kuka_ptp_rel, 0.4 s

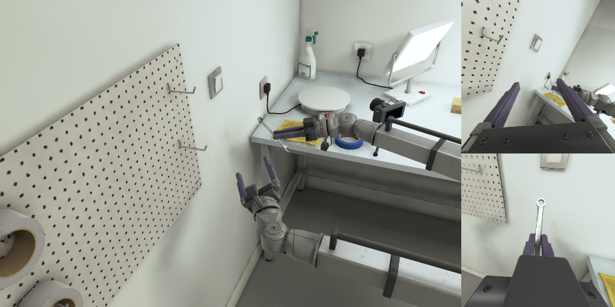R joints 13 104 146 68 -35 -72, 903 -230 1063, 91 34 -22, 35 -94 0, 13. L joints 6 118 122 95 -55 117, 842 52 1132, 65 -76 7, -68 -54 49, 80. Torso joints 626. Camera 438 744 1765, 46 -67 -58, -85 -52 -7

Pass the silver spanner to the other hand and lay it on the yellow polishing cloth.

R: PTP_REL {A1 3.38, A2 12.9, A3 11.7, A4 -21.47, A5 2.36, A6 20.82}
R: GRIP(0.0)
L: PTP_REL {A1 5.70, A2 -12.3, A3 -12.4, A4 -0.05, A5 0.25, A6 0.06}
